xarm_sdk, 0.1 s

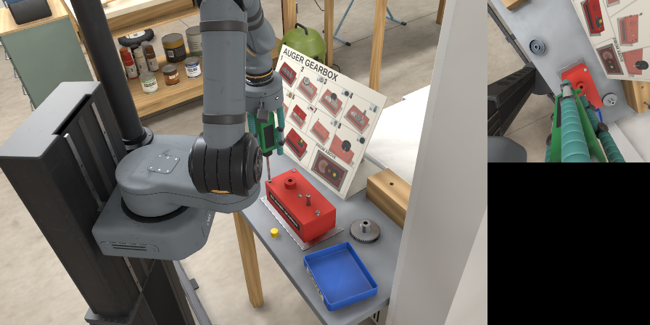R 228 276 1050, 1 1 -100, 60 80 1, 47. Base. Camera 392 -555 1722, -21 74 -64, 98 17 -11
arm.set_servo_cartesian([228.4, 275.9, 1049.7, 179.2, 0.3, 143.0])
arm.set_gripper_position(314)
base.move(0.0, 0.0, 0.0)

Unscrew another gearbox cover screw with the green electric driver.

arm.set_servo_cartesian([228.3, 276.2, 1044.6, 179.2, 0.2, 143.2])
arm.set_gripper_position(250)
base.move(-0.1, 0.1, 0.0)
